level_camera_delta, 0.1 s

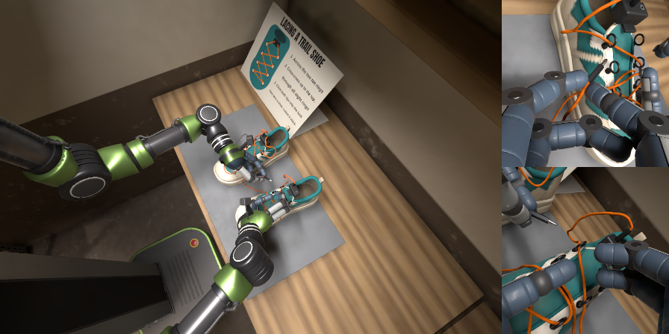R 75 660 208, 55 32 77, 72 -65 -24, 14, tips 0 -16 129, 12 15 131, -12 15 131. L 31 680 274, 72 60 -34, -5 -44 -90, 0, tips 0 8 145, 12 -7 145, -12 22 98. Base. Camera 800, 0 91 41, 100 0 0

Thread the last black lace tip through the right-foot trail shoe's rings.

R505503492481501513501t500500500i500500500m500500500 L503506499509512495500t500499499i500502499m500500500 B500500500
